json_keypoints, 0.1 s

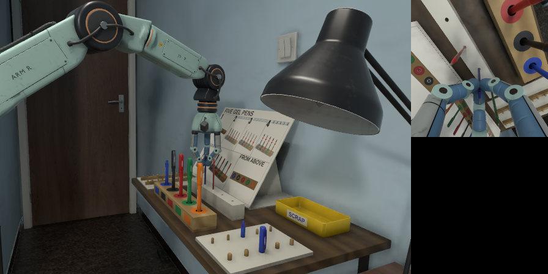R 596 32 112, -1 1 -100, -31 95 1, 1, tips 0 -8 146, 7 4 147, -8 4 147. Base. Camera 31 -698 309, 60 79 -13, 79 -61 2
{"arm": {"points": [597.0, 31.6, 232.1, 599.0, 22.7, 112.0, 592.7, 42.3, 112.2], "thumb": [0.0, -8.4, 146.4], "index": [6.9, 4.2, 146.8], "middle": [-7.6, 3.9, 146.8]}, "base": [0.0, 0.0, 0.000]}

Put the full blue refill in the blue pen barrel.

{"arm": {"points": [597.0, 31.6, 254.1, 598.9, 23.0, 134.0, 592.8, 42.0, 134.2], "thumb": [0.0, -3.1, 143.6], "index": [-0.9, -0.3, 142.3], "middle": [0.4, -0.4, 141.9]}}
